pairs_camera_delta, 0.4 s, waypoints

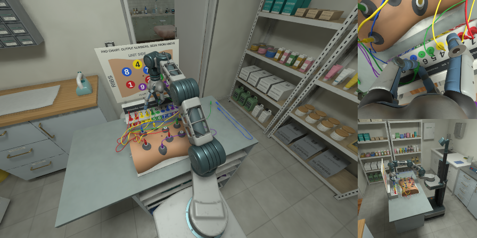R -131 -114 840, 0 71 71, -66 -53 53, 5, tips 0 -11 157, 97 0 156, 0 13 158, -99 0 155. Base. Camera 1566, 0 -70 -71

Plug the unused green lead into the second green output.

position x=-20 y=+30 z=+33 rotation rx=+1.1 ry=-1.6 rz=-6.2 grip=-5 thumb thumb_x=+0 thumb_y=+19 thumb_z=-11 index index_x=+0 index_y=+0 index_z=+1 middle middle_x=+0 middle_y=-30 middle_z=-20 ring ring_x=+0 ring_y=+0 ring_z=+0 | base forward=+0 left=+0 turn_left=+0.0
